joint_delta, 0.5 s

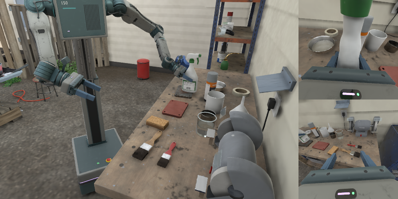R joints 30 -2 87 54 -79 126, 709 -57 269, 41 81 -43, 89 -45 0, 77. L joints -34 57 105 -29 -49 103, 424 644 116, 70 59 -41, 65 -76 1, 56. Torso joints 945. Camera 1488 -153 633, -81 36 -47, 40 91 0

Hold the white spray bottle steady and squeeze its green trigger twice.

R500501500502500500500 L304662446479429819490
